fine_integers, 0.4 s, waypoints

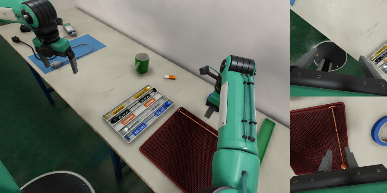R 710 -409 123, -1 0 -100, 100 -4 -1, 34. L 460 147 182, 0 1 -100, 43 -91 -1, 110. Camera 242 -412 614, 55 37 -75, 62 -79 7
71047,-40884,12274,-22665,-21721,85,3389,46036,14669,18167,-30598,-6826,-22,11000

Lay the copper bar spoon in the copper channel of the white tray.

70957,-43179,5257,-22688,-21703,88,3389,46035,14671,18170,-30597,-6826,-22,11000
